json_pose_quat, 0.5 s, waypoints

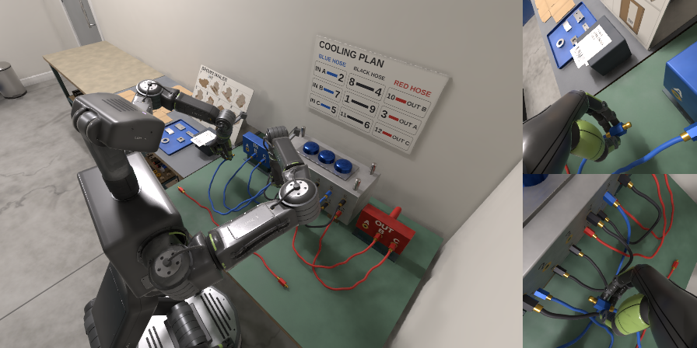R 506 21 166, -6 52 -85, 15 -84 -53, 10, tips 14 35 124, 25 60 125, 7 59 125, -10 43 56, -22 42 51. L 457 292 109, 9 -33 -94, 18 -92 34, 9, tips 15 -34 124, 25 -59 125, 7 -58 125, -10 -42 56, -22 -42 51. Base. Camera 15 -544 922, 43 57 -70, 81 -59 2
{"right": {"position": [0.506, 0.021, 0.166], "rotation": [0.274, -0.958, -0.078, 0.007], "gripper": 0.010, "thumb": [0.014, 0.035, 0.124], "index": [0.025, 0.060, 0.125], "middle": [0.007, 0.059, 0.125], "ring": [-0.010, 0.043, 0.056], "little": [-0.022, 0.042, 0.051]}, "left": {"position": [0.457, 0.292, 0.109], "rotation": [0.172, 0.980, 0.095, 0.030], "gripper": 0.009, "thumb": [0.015, -0.034, 0.124], "index": [0.025, -0.059, 0.125], "middle": [0.007, -0.058, 0.125], "ring": [-0.010, -0.042, 0.056], "little": [-0.022, -0.042, 0.051]}, "base": [0.000, 0.000, 0.000]}

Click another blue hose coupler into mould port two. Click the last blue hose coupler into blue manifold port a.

{"right": {"position": [0.558, 0.029, 0.148], "rotation": [0.273, -0.961, -0.032, 0.024], "gripper": 0.000, "thumb": [0.018, 0.062, 0.112], "index": [0.021, 0.045, 0.120], "middle": [0.006, 0.045, 0.118], "ring": [-0.011, 0.044, 0.055], "little": [-0.021, 0.042, 0.051]}, "left": {"position": [0.508, 0.302, 0.093], "rotation": [0.175, 0.975, 0.135, 0.010], "gripper": 0.000, "thumb": [0.019, -0.063, 0.112], "index": [0.022, -0.044, 0.119], "middle": [0.006, -0.044, 0.119], "ring": [-0.011, -0.042, 0.056], "little": [-0.021, -0.041, 0.052]}}
